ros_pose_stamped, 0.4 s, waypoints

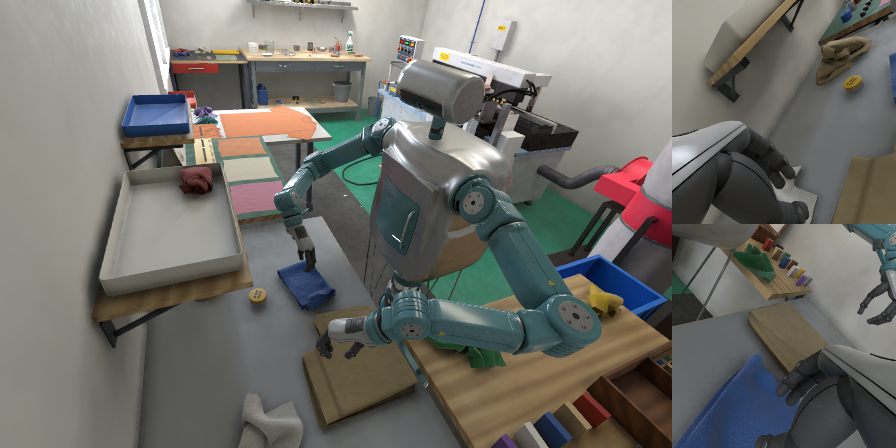R 407 -67 95, 0 5 -100, -14 99 5, 46, tips 15 17 124, 21 77 126, 4 77 125. L 460 339 203, 8 -5 -100, -85 52 -9, 26, tips 15 -26 124, 21 -68 126, 4 -67 125. Base. Camera 666 693 860, -35 -73 -59, -92 38 7
right_pose: {position: {x: 0.4067, y: -0.0671, z: 0.0952}, orientation: {x: 0.068, y: -0.997, z: -0.027, w: 0.000}}
right_gripper: {position: 0.0457}
right_thumb: {thumb_x: 0.0149, thumb_y: 0.0167, thumb_z: 0.1242}
right_index: {index_x: 0.0213, index_y: 0.0772, index_z: 0.1256}
right_middle: {middle_x: 0.0038, middle_y: 0.0775, middle_z: 0.1253}
left_pose: {position: {x: 0.4601, y: 0.3394, z: 0.2027}, orientation: {x: -0.490, y: 0.870, z: -0.039, w: 0.022}}
left_gripper: {position: 0.0264}
left_thumb: {thumb_x: 0.0154, thumb_y: -0.0261, thumb_z: 0.1242}
left_index: {index_x: 0.0208, index_y: -0.0676, index_z: 0.1256}
left_middle: {middle_x: 0.0039, middle_y: -0.0673, middle_z: 0.1252}
base: {forward: 0.0000, left: 0.0000, turn_left: 0.000}

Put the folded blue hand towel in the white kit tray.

right_pose: {position: {x: 0.4187, y: -0.1314, z: 0.0703}, orientation: {x: 0.076, y: -0.996, z: -0.042, w: 0.002}}
right_thumb: {thumb_x: 0.0151, thumb_y: 0.0162, thumb_z: 0.1242}
right_index: {index_x: 0.0213, index_y: 0.0775, index_z: 0.1256}
right_middle: {middle_x: 0.0038, middle_y: 0.0772, middle_z: 0.1252}
left_pose: {position: {x: 0.4601, y: 0.3394, z: 0.2027}, orientation: {x: -0.490, y: 0.870, z: -0.038, w: 0.022}}
left_gripper: {position: 0.0269}
left_thumb: {thumb_x: 0.0153, thumb_y: -0.0260, thumb_z: 0.1242}
left_index: {index_x: 0.0209, index_y: -0.0681, index_z: 0.1256}
left_middle: {middle_x: 0.0040, middle_y: -0.0681, middle_z: 0.1252}
base: {forward: 0.0002, left: 0.0001, turn_left: 0.000}
